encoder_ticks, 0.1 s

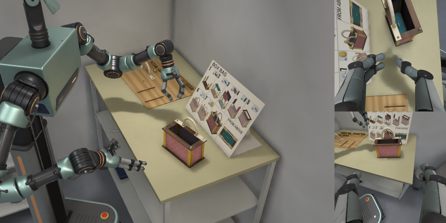R joints -21 46 137 70 -48 60, 411 -152 216, 50 71 -50, 82 -58 0, 126, tips 0 -75 146, 12 74 147, -12 74 147. L joints 18 32 111 52 -103 48, 519 292 201, 29 -31 -91, -86 -50 -10, 24, tips 0 21 146, 12 -20 147, -12 -20 147. Torso joints 804. Base. Camera 724 -1138 1251, -13 77 -62, 98 18 1
1808,2568,3601,2842,1501,2732,126,0,-75,146,12,74,147,-12,74,147,2249,2414,3310,2639,872,2592,24,0,21,146,12,-20,147,-12,-20,147,804,0,0,2048

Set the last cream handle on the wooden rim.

1808,2569,3601,2842,1501,2732,126,0,-75,146,12,74,147,-12,74,147,2233,2534,3211,2798,929,2425,24,0,21,146,12,-20,147,-12,-20,147,804,0,0,2048
